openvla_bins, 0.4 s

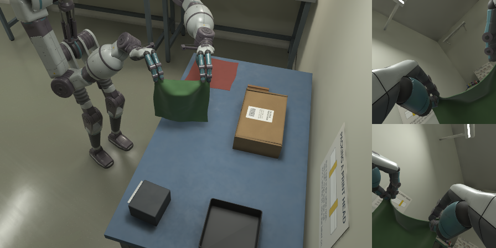R -115 -189 1285, 42 90 -10, 25 -22 -94, 0, tips 23 58 149, 30 75 156, 5 70 155. L 76 -185 1284, 5 99 -15, -3 15 99, 0, tips 23 -58 149, 30 -74 156, 6 -69 155. Base. Camera 1939, 0 -68 -74

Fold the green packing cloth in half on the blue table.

123 131 126 128 153 154 0 128 128 128 128 128 128 128 128 128 124 151 107 127 152 155 0 128 128 128 128 128 128 128 128 128 128 128 128
